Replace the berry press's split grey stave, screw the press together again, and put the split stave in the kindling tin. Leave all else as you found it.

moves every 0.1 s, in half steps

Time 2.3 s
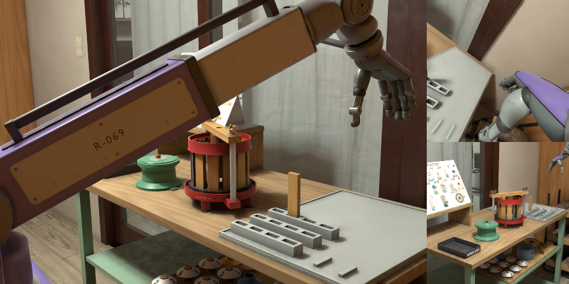C511 R577534478500600500581500559093t515490622i521603619m504605623r487605619l472601598e536494450

R498498498
Rm500499500
Ri498500500m500485501r500493502l500498501
Ri496500500m500461494r500464501l501481507
Ri495500500m501442477r501442485l504457503
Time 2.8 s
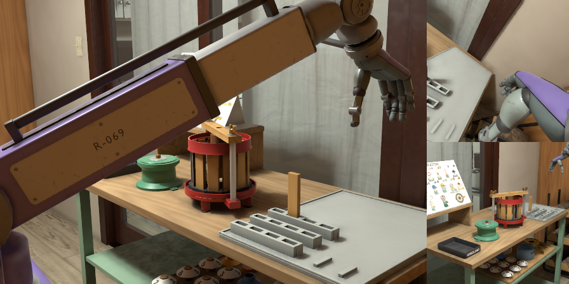C511 R577534478500600500581500559086t515490622i518603619m504577621r487583623l472590603e536494450

Rm502449466r503439464l509440482
Rm502471471r504462462l509452467
Rm501490484r503484472
Rm501497493r501496490l502495487
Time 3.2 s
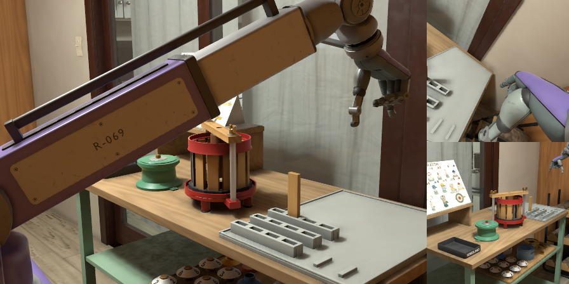C511 R577534478500600500581500559065t515490622i516603619m506537589r491532582l481534575e536494450

Rr500499497l501499498
Rr500500498l501499498
R500500500
Re500500502
Rr500500498l501500498e500498500
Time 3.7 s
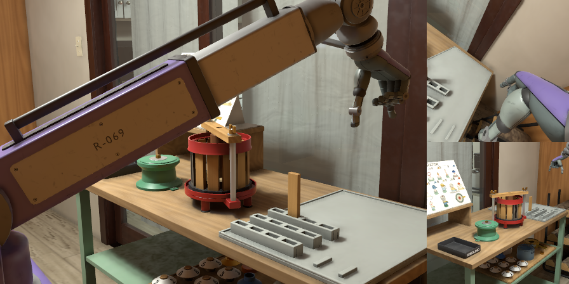C511 R577534478500600500581500559065t515490622i516603619m507536587r491532580l481533572e536494450

R498498498e498496498
Re498498500
Re498498500
Re498496500
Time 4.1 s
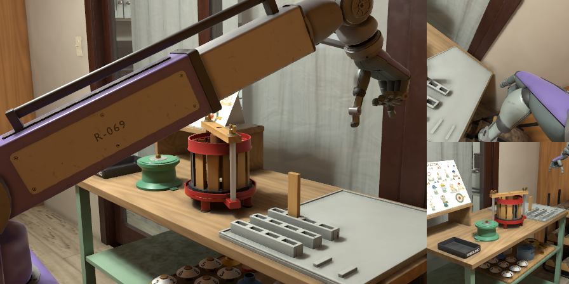C511 R577534478500600500581500558065t515490622i516603619m507536587r491532578l481533571e535493450

Re498494498
Re498496500
Re498496500
Re498496500
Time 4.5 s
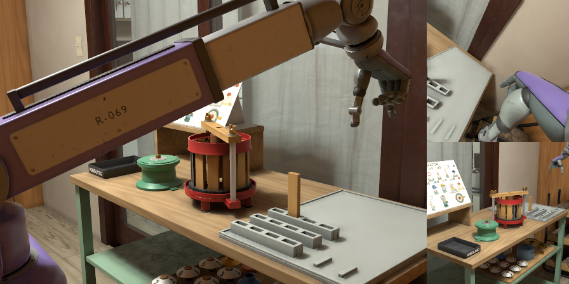C511 R577534478500600500581500559065t515490622i516603619m507536587r491532578l481533571e535492450

Re498496500
Re498494500
Re498494500
R498500498e498496500
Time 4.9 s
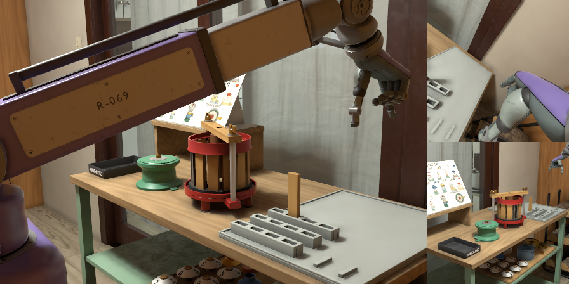C511 R577534478500600500581500559065t515490622i516603619m507536587r491532578l481533571e535491450

Re498496500
Re498494500
Re498492500
Re498492500
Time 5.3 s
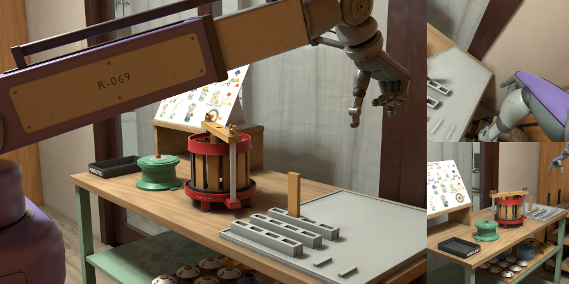C511 R577534478500600500581500559065t515490622i516603619m507536587r491532578l481533571e534490449

Re498492500
Re498492500
Re498492500
Re498492500
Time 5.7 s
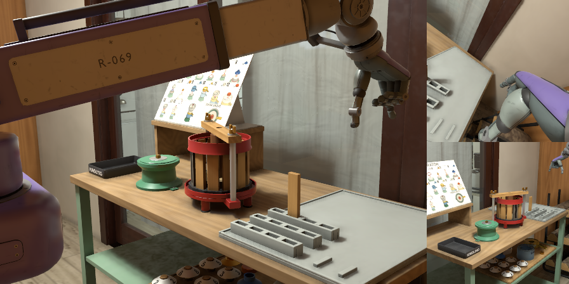C511 R577534478500600500581500559065t515490622i516603619m507536587r491532578l481533571e534488449

Re498492500
Re498494500
R500496498e500494500
Re500494500
